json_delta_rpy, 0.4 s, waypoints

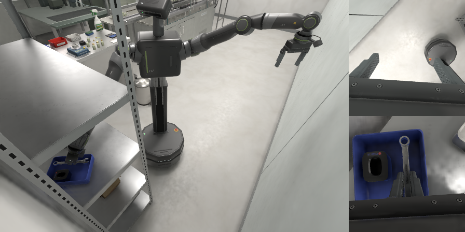R 650 -535 1001, -4 -50 -87, -100 6 1, 13. L 471 642 1378, 0 0 -100, 0 -100 0, 110. Camera 1185 -112 1810, -69 15 -71, 18 98 3

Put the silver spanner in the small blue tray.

{"right": {"position": {"x": -0.3, "y": 0.6, "z": -31.7}, "rotation": {"roll": 0.0, "pitch": -0.4, "yaw": 0.1}, "grip": 0.23}, "left": {"position": {"x": 0.0, "y": -0.1, "z": 0.0}, "rotation": {"roll": 0.1, "pitch": -0.1, "yaw": 0.0}}}
